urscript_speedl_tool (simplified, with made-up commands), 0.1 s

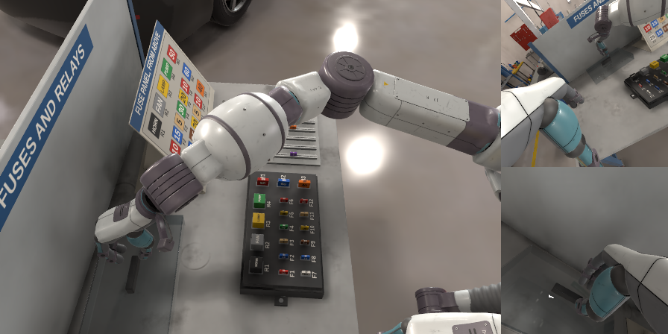R -242 793 410, 1 100 1, -100 1 3, 28, tips 22 34 152, 34 83 154, 9 82 154. L 244 617 154, 0 100 0, 100 0 -4, 119, tips 22 14 152, 30 -130 154, 6 -130 154. Camera 905, 1 77 63, 100 -1 0

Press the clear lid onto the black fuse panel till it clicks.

right: speedl(in_tool([0.015, 0.017, -0.001, 0.00, 0.00, 0.00]), a=5)
right: rq_move(197)
right: set_thumb([0.003, 0.047, -0.003])
right: set_index([0.000, -0.020, -0.002])
right: set_middle([0.000, -0.027, -0.001])
left: speedl(in_tool([-0.001, 0.000, 0.000, 0.00, 0.00, 0.00]), a=5)
left: rq_move(0)
left: set_thumb([0.000, 0.000, 0.000])
left: set_index([0.000, 0.000, 0.000])
left: set_middle([0.000, 0.000, 0.000])
